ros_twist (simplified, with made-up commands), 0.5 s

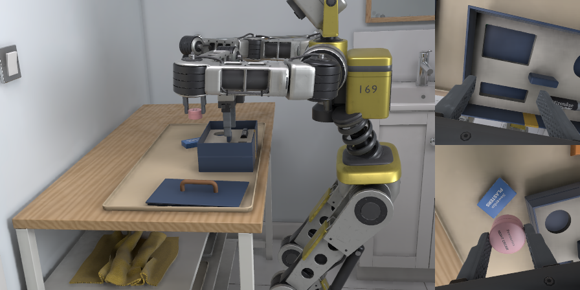R 468 -122 137, 1 0 -100, -100 -7 -1, 45. L 319 20 121, 1 0 -100, 8 -100 0, 83. Base. Camera -18 1411 534, 25 -92 -31, -97 -25 -5

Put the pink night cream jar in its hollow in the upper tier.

right_twist: {linear: {x: -0.156, y: 0.038, z: -0.044}, angular: {x: -0.01, y: -0.01, z: 0.08}}
right_gripper: {position: 0.042}
left_twist: {linear: {x: 0.039, y: 0.261, z: -0.023}, angular: {x: 0.01, y: 0.00, z: -0.07}}
left_gripper: {position: 0.083}
cmd_vel: {linear: {x: 0.000, y: 0.000}, angular: {z: 0.000}}
